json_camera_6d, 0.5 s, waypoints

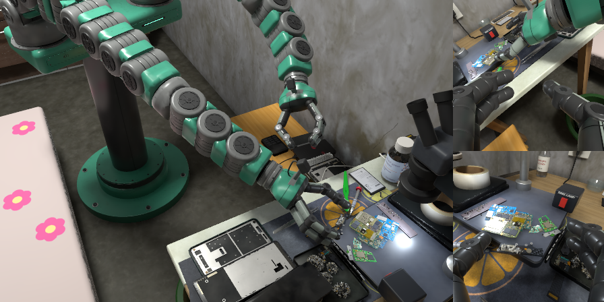R 225 139 814, 82 55 -16, -46 49 -74, 92, tips 0 -55 145, 12 53 147, -12 55 147. L 178 -24 943, 1 92 -40, -91 18 38, 34, tips 0 26 145, 12 -25 147, -12 -25 147. Camera 702, -1 -73 -68
{"right": {"position": [0.225, 0.139, 0.814], "rotation": [0.329, -0.680, -0.655, -0.465, 0.488, -0.739], "gripper": 0.092, "thumb": [0.000, -0.055, 0.145], "index": [0.012, 0.053, 0.147], "middle": [-0.012, 0.055, 0.147]}, "left": {"position": [0.178, -0.024, 0.943], "rotation": [-0.415, -0.356, -0.837, -0.910, 0.177, 0.376], "gripper": 0.034, "thumb": [0.000, 0.026, 0.145], "index": [0.012, -0.025, 0.147], "middle": [-0.012, -0.025, 0.147]}}

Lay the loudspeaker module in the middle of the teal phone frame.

{"right": {"position": [0.221, 0.146, 0.814], "rotation": [0.340, -0.684, -0.646, -0.451, 0.484, -0.750], "gripper": 0.091, "thumb": [0.000, -0.055, 0.145], "index": [0.012, 0.054, 0.146], "middle": [-0.012, 0.053, 0.147]}, "left": {"position": [0.178, -0.024, 0.943], "rotation": [-0.415, -0.356, -0.837, -0.910, 0.177, 0.376], "gripper": 0.035, "thumb": [0.000, 0.026, 0.145], "index": [0.012, -0.026, 0.146], "middle": [-0.012, -0.026, 0.146]}}
